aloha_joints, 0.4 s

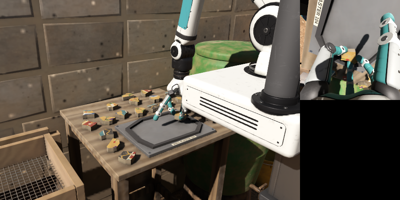R joints 3 34 132 -1 14 22, 425 -18 53, 0 0 -100, 92 -40 0, 34, tips 0 -24 146, 102 -33 138, 15 20 146, -15 21 147, -102 -33 138. Torso joints 790. Base. Camera -282 618 488, 76 -53 -37, -57 -82 1
[0.049, 0.595, 2.305, -0.012, 0.241, 0.378, 0.22, 0.000, -0.024, 0.146, 0.102, -0.033, 0.138, 0.015, 0.020, 0.146, -0.015, 0.021, 0.147, -0.102, -0.033, 0.138, 0.790, 0.000, 0.000, 0.000]

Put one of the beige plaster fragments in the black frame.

[0.049, 0.644, 2.291, -0.014, 0.206, 0.379, 0.12, 0.000, -0.023, 0.145, 0.102, -0.033, 0.138, 0.012, 0.020, 0.145, -0.011, 0.019, 0.145, -0.102, -0.033, 0.138, 0.790, 0.000, 0.000, 0.000]
